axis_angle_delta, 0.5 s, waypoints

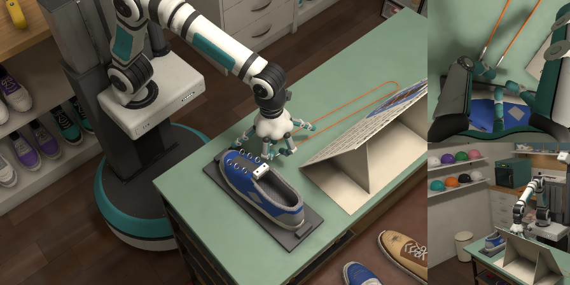R 595 123 44, 14 0 -99, 83 -55 12, 26, tips 0 -21 133, 113 -37 129, 12 16 133, -12 17 133, -111 -36 130. Base. Camera 1087 -420 1114, -48 33 -81, 66 75 -8

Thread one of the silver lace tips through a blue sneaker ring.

position: 0.5 2.6 -4.9; rotation: 0.06 0.96 -0.29 8.5; gripper: 3.0; thumb: 0.0 -0.2 0.0; index: 0.0 0.0 0.0; middle: 0.2 0.2 0.0; ring: -0.1 0.2 0.0; little: -0.2 -0.1 -0.2
base: 0.0 0.0 0.0
